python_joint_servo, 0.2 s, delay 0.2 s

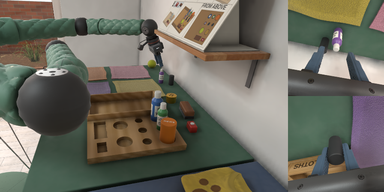R joints 92 39 -95 140 -103 89 -78, 507 -60 56, 20 0 -98, 1 100 0, 29. L joints 90 35 -85 84 74 -81 49, 972 169 126, 34 -1 -94, 1 100 -1, 49. Torso joints 532. Base. Camera 587 -893 460, 24 86 -44, 97 -25 4
right.servo_j([1.612, 0.686, -1.653, 2.448, -1.806, 1.553, -1.365])
right.gripper.move(0.029)
left.servo_j([1.572, 0.609, -1.479, 1.464, 1.294, -1.420, 0.856])
left.gripper.move(0.049)
torso.move(0.532)
base.move(0.000, 0.000, 0.000)

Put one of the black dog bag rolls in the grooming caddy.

right.servo_j([1.687, 0.739, -1.592, 2.439, -1.685, 1.571, -1.434])
right.gripper.move(0.022)
left.servo_j([1.573, 0.609, -1.478, 1.464, 1.295, -1.421, 0.855])
torso.move(0.531)
